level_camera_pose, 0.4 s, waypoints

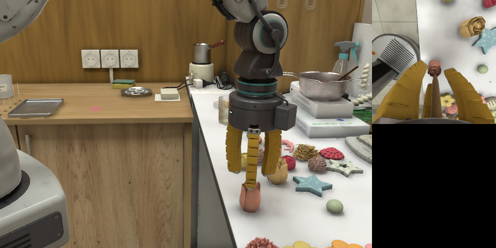R 116 291 560, 1 100 0, 95 -1 32, 45. Camera 360, 0 33 94, 100 -1 0
R529573390501600500595499532045

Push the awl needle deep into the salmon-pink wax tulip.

R529574390500600501595499532044
